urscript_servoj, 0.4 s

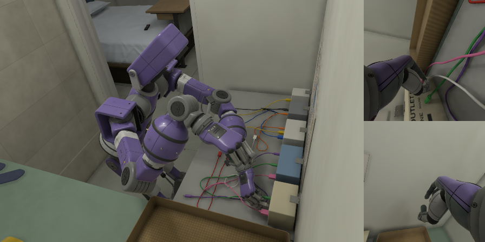R joints 114 51 -35 96 38 -97 45, 607 -368 447, 46 -6 -89, 78 -45 43, 10, tips 17 29 107, 18 65 108, 7 43 74, -10 41 66. L joints 101 -2 -88 63 48 -33 -21, 626 -209 57, 65 -3 -76, -1 100 -5, 4, tips 14 -33 124, 16 -59 125, 7 -45 62, -10 -43 55. Torso joints 399. Base. Camera 724 -865 1015, -39 68 -62, 91 38 -15
servoj([1.9906, 0.8954, -0.6086, 1.6694, 0.6616, -1.6869, 0.7859]) # right
rq_move(228) # right
set_thumb([0.017, 0.029, 0.107]) # right
set_index([0.018, 0.065, 0.108]) # right
set_middle([0.007, 0.043, 0.074]) # right
set_ring([-0.010, 0.041, 0.066]) # right
servoj([1.7664, -0.0360, -1.5435, 1.1073, 0.8421, -0.5732, -0.3740]) # left
rq_move(243) # left
set_thumb([0.014, -0.033, 0.124]) # left
set_index([0.016, -0.059, 0.125]) # left
set_middle([0.007, -0.045, 0.062]) # left
set_ring([-0.010, -0.043, 0.055]) # left
set_torso([0.399])
set_base([0.000, 0.000, 0.0000])

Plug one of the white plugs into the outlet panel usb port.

set_thumb([0.017, 0.028, 0.106]) # right
set_index([0.017, 0.065, 0.108]) # right
set_middle([0.007, 0.043, 0.075]) # right
set_ring([-0.010, 0.041, 0.065]) # right
servoj([1.7589, -0.0343, -1.5375, 1.1097, 0.8102, -0.5710, -0.3529]) # left
rq_move(255) # left
set_thumb([0.016, -0.042, 0.122]) # left
set_index([0.017, -0.050, 0.122]) # left
